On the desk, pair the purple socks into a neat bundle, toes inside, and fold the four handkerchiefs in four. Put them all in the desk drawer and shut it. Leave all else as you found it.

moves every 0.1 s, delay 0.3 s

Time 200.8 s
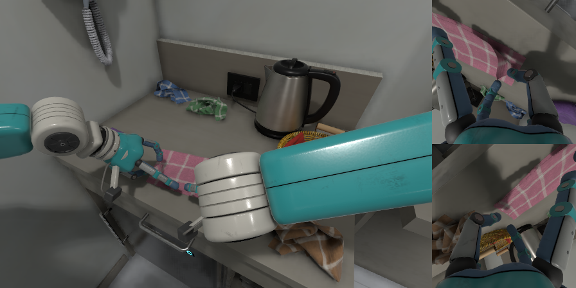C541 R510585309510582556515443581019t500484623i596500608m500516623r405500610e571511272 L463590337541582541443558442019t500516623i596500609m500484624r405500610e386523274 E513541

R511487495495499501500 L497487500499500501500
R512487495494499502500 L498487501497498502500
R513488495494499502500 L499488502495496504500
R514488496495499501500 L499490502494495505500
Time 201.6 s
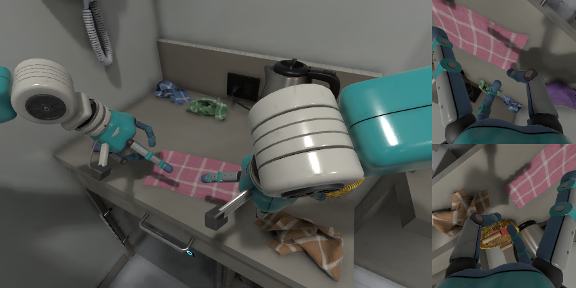C541 R520574305506589546515454587019t500484623i596500608m500516623r405500610e585503274 L460579338534586537443551436019t500516623i596500609m500484624r405500610e383517278 E513541

R519492495495500501500e519489497 L501492505493494506500
R520492495495499501500 L501493506493494506500
R521492495494499502500 L502493506493494505500
R521494495494499502500 L502494506493495505500
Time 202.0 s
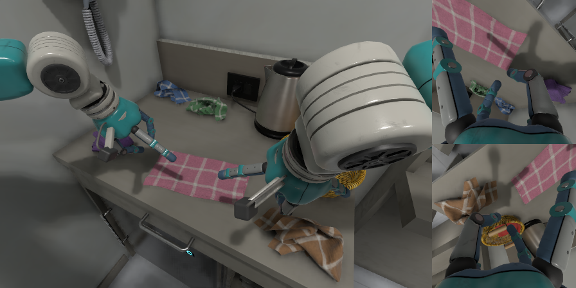C541 R527570303503592539515461591019t500484623i596500608m500516623r405500610e594498273 L460575340524592530446538425019t500516623i596500609m500484624r405500610e388515284 E513541

R519495495495499501500 L502495506494495505500
R517497495496499501500 L502495505495496504500
R514497497 L502496504496497503500
R509498498498500500500 L501497502497498502500
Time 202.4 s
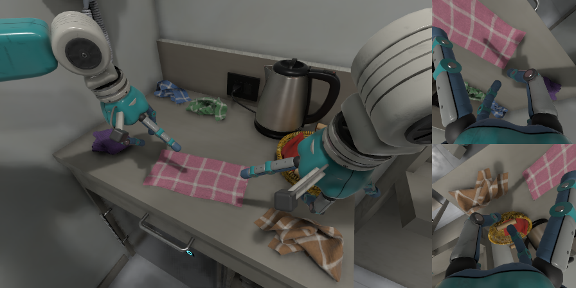C541 R535567301501595532515469594019t500484623i596500608m500516623r405500610e604494270 L461573342515596522450527418019t500516623i596500609m500484624r405500610e394514290 E513541

hold
R500498499500500500500
R499498499 L500499499
hold
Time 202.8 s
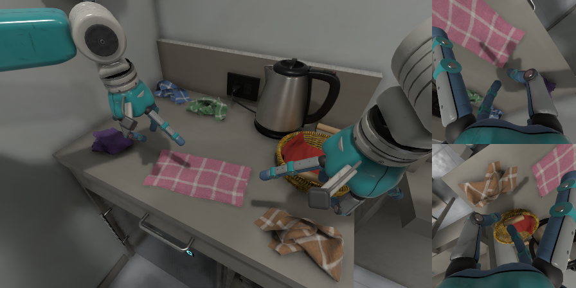C541 R542566299499597526514474596019t500484623i596500608m500516623r405500610e610492267 L462571344508599515453517413019t500516623i596500609m500484624r405500610e398513293 E513541

L501499499500498500500t500508500m500492500
L502499499500496500500t500509500m500491500
L504499498499493500500
R500499499 L506499498499490500500
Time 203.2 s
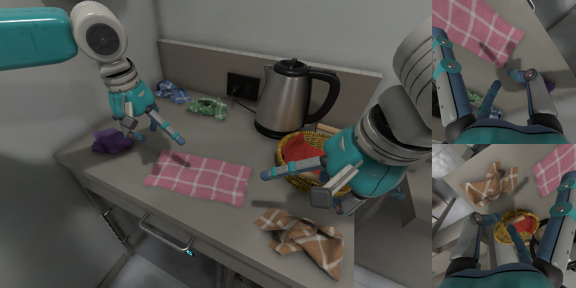C541 R542566299499597526514474596019t500484623i596500608m500516623r405500610e610491267 L462571344508599515453517413019t500516623i596500609m500484624r405500610e399513294 E513541

L508499498499488500500
L509499497498486500500
L509499496498485500500
L510499496498485500500
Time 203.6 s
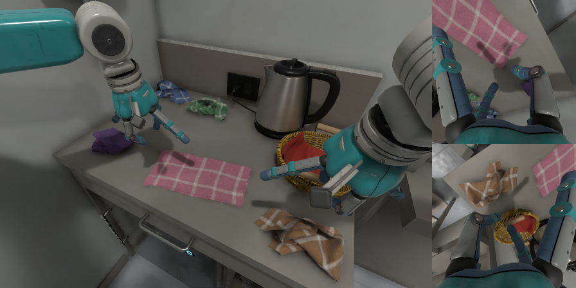C541 R542566299499597526514474596019t500484623i596500608m500516623r405500610e610491267 L463572344506599514463516409035t500525623i596500609m500476624r405500610e401514294 E513541

L511500496498486499500
L511500497498486499500
L511500496498485500500
L512500496498485500500
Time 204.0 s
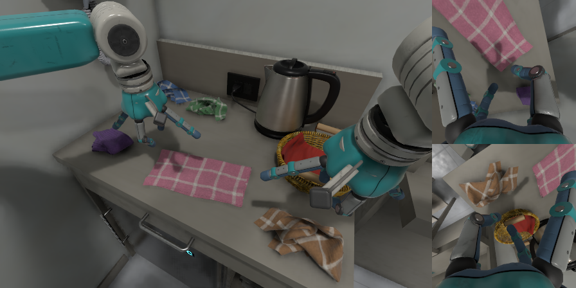C541 R542566299499597526514474596019t500484623i596500608m500516623r405500610e610491267 L467572342504599513481513403036t500525623i596500609m500475624r405500610e406516294 E513541

L512501496498486500500
L513501496498486500500
L513500496498485499500
L513500495498485499500
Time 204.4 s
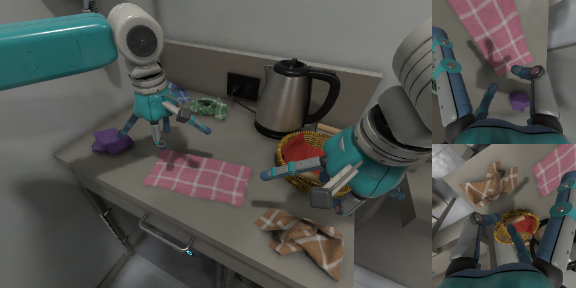C541 R542566299499597526514474596019t500484623i596500608m500516623r405500610e610491267 L473573341502600510506509401036t500525623i596500609m500475624r405500610e412519294 E513541

L513501495498486500500
L514502496498486500500
L514502496498485500500e514501501
L514501495499485500500
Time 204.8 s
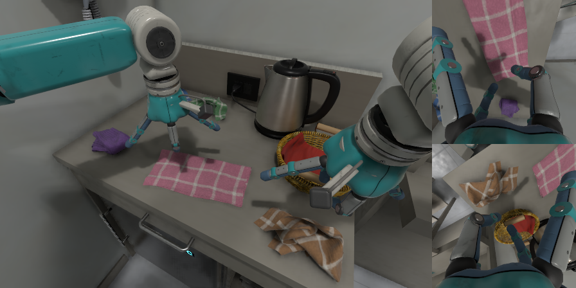C541 R542566299499597526514474596019t500484623i596500608m500516623r405500610e610491267 L478574339501600506529506404036t500525623i596500609m500475624r405500610e418521294 E513541

L514501495499486499500
L515502495498486499500
L515503495498485500500
L515503495499486500500
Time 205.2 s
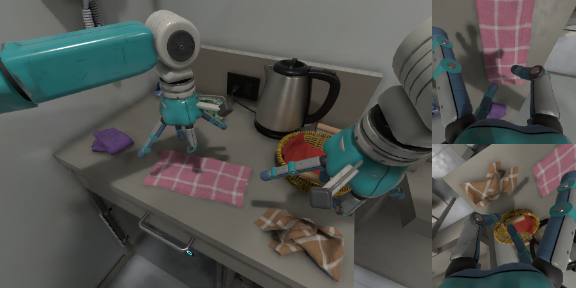C541 R542566299499597526514474596019t500484623i596500608m500516623r405500610e610491267 L484575337499600504549503413036t500525623i596500609m500475624r405500610e425522294 E513541

L515504495499486500500
L516506494500485499500
L517508494500485499500
L518510494500486500500
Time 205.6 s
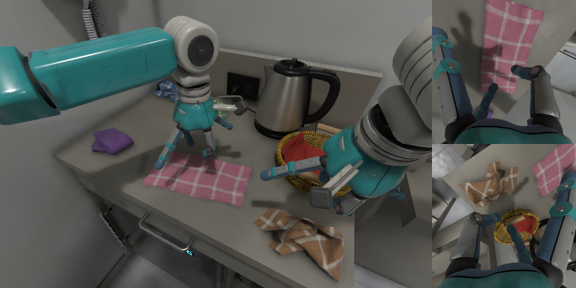C541 R542566299499597526514474596019t500484623i596500608m500516623r405500610e610491267 L491577335499600501567501426036t500525623i596500609m500475624r405500610e432523293 E513541

L518512494501486500500
L519513493501485500500
L518513493500486500500
L517513494500487500500
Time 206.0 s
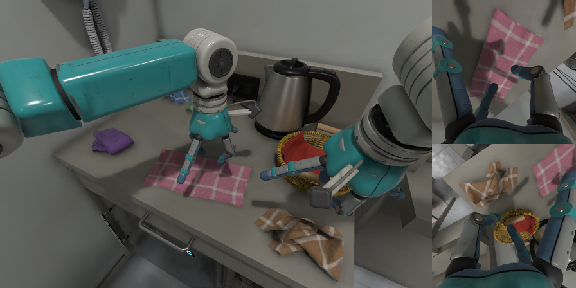C541 R542566299499597526514474596019t500484623i596500608m500516623r405500610e610491267 L499581333500600500582500443036t500525623i596500609m500475624r405500610e440525290 E513541

L515511496500489500500
L512508496500492499500
L507504497501495500500
L502501498
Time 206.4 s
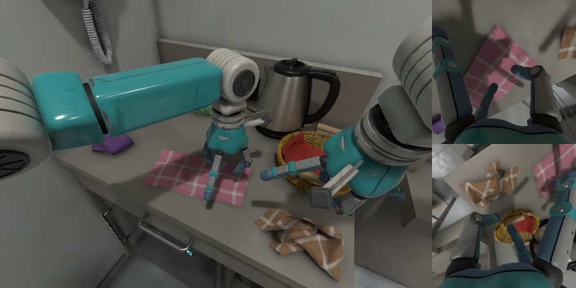C541 R542566299499597526514474596019t500484623i596500608m500516623r405500610e610491267 L506587331500600500592500460036t500525623i596500609m500475624r405500610e449526287 E513541

hold
hold
L500501500
L500503500
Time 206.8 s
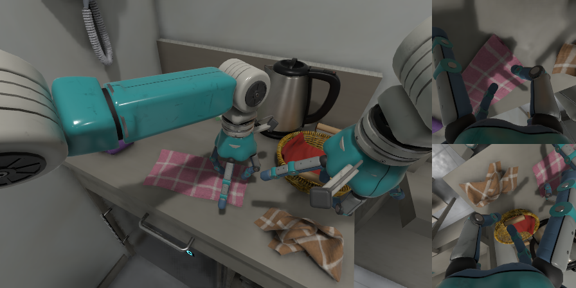C541 R542566299499597526514474596019t500484623i596500608m500516623r405500610e610491267 L510590330499600501595501470036t500525623i596500609m500475624r405500610e453525286 E513541

L500505500
L499506500
L499507500
L499507500
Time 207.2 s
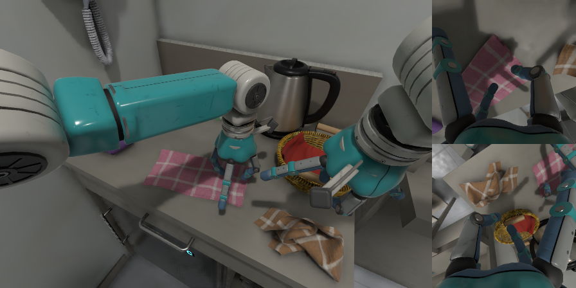C541 R542566299499597526514474596019t500484623i596500608m500516623r405500610e610491267 L510591330499600500595501470036t500525623i596500609m500475624r405500610e454525286 E513541

L499505500
L500503499
hold
hold
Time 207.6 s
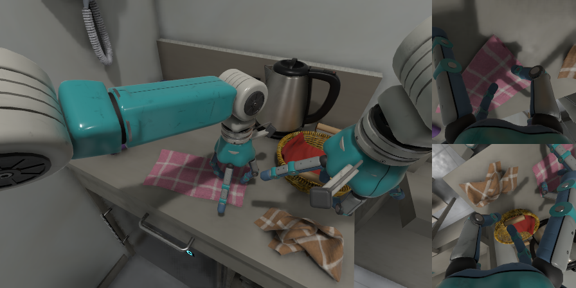C541 R542566299499597526514474596019t500484623i596500608m500516623r405500610e610491267 L510595330499600500595501470036t500525623i596500609m500475624r405500610e455525285 E513541

hold
L500500500
L500501500
L500502499
L499502499
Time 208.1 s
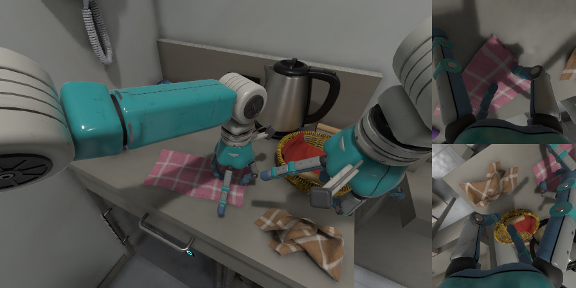C541 R542566299499597526514474596019t500484623i596500608m500516623r405500610e610491267 L510596330499600501595501470036t500525623i596500609m500475624r405500610e456525285 E513541

L499502499
L499503499
hold
hold
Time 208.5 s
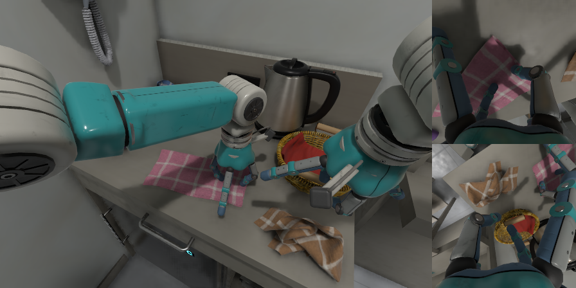C541 R542566299499597526514474596019t500484623i596500608m500516623r405500610e610491267 L510597330500600501595501470036t500525623i596500609m500475624r405500610e456524285 E513541

hold
L498503499500499500500
hold
Lm500499500
hold
Lt500496500m500504500
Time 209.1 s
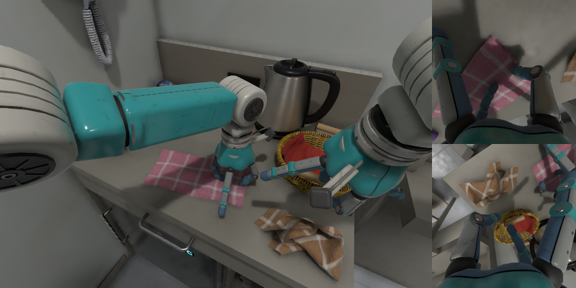C541 R542566299499597526514474596019t500484623i596500608m500516623r405500610e610491267 L511597330500600501595500470035t500524623i596500609m500476623r405500610e456524285 E513541

hold
Lt500496500
Lt500497501m500504501
Lt500497501m500503501
Lt500497501m500503501
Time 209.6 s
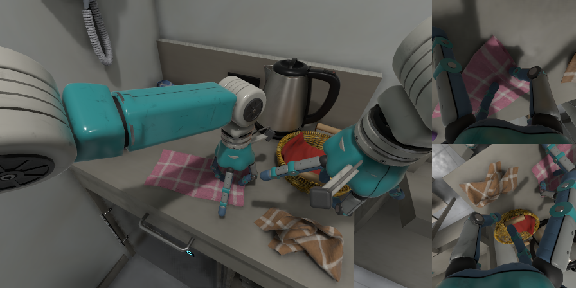C541 R542566299499597526514474596019t500484623i596500608m500516623r405500610e610491267 L511597330500600501596500471028t500520622i596500609m500479622r405500610e456525285 E513541

Lt500497501m500504501
Lt500497501m500504501
Lt500497501m500504501
Lt500496500m500505500
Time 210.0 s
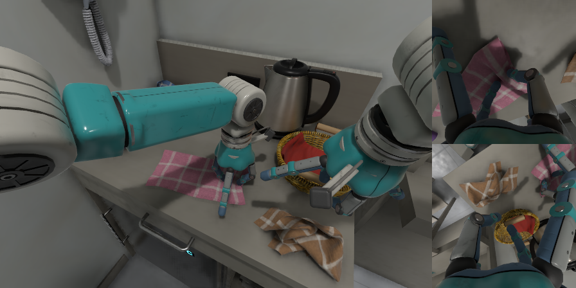C541 R542566299499597526514474596019t500484623i596500608m500516623r405500610e610491267 L510597330500600501596500471018t500515622i596500609m500483623r405500610e456525285 E513541

Lt500496500m500505500
L498503499t500495500m500505500
Lm500505500
L498502499t500497501m500504501
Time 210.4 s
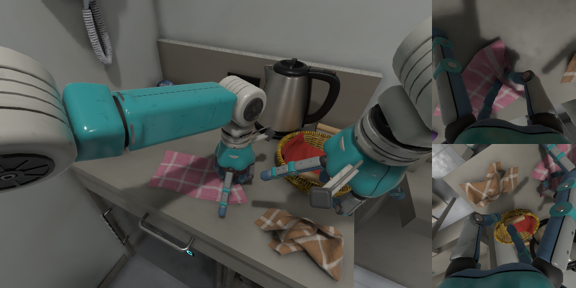C541 R542566299499597526514474596019t500484623i596500608m500516623r405500610e610491267 L511597330500600501596500471009t500511623i596500609m500488623r405500610e456525285 E513541

Lm500505500
Lt500497498m500505497r499500499
Lt500492496i498500502m500512494r501500501
Lt500490494i494500505m500514491r505500504
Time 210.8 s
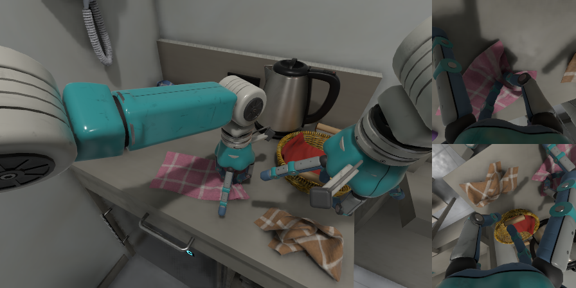C541 R542566299499597526514474596019t500484623i596500608m500516623r405500610e610491267 L510597330500600501596500471001t500507624i596500609m500492624r405500610e456525285 E513541

Li493500505m500514492r506500505
L498502499i494500505r506500505
Lt500490495i495500504r505500504
Li494500504r504500503
L499503499i495500503r503500502
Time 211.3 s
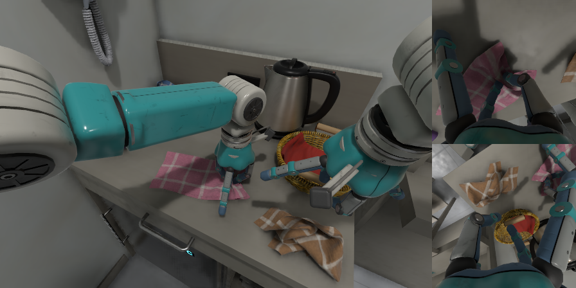C541 R542566299499597526514474596019t500484623i596500608m500516623r405500610e610491267 L510597330500600501596500471001t500507623i591500613m500493624r409500613e456525285 E513541

Li497500502
Li496500502
L498502499i495500503r502500501
Li496500502
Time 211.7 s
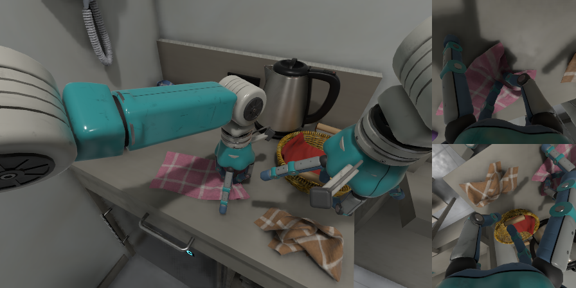C541 R542566299499597526514474596019t500484623i596500608m500516623r405500610e610491267 L511597330500600501596500471000t500506623i585500617m500492624r414500617e456524285 E513541

Li497500502r503500501
L498503499i498500501r503500502
Li498500501r504500502
Li499500500r504500502
L498502499i499500500r502500501
